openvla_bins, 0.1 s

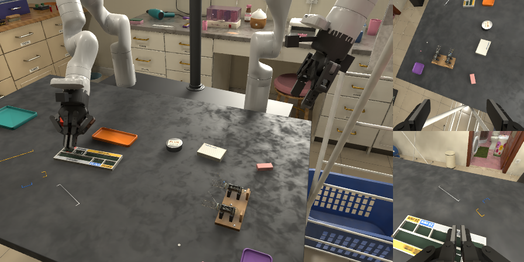R -362 26 806, 0 96 -27, -100 0 -2, 6. L 242 -80 647, -37 85 38, 6 -39 92, 85. Camera 536, 1 -83 -56

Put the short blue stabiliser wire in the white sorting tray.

125 131 124 131 118 123 24 128 128 128 128 128 128 255
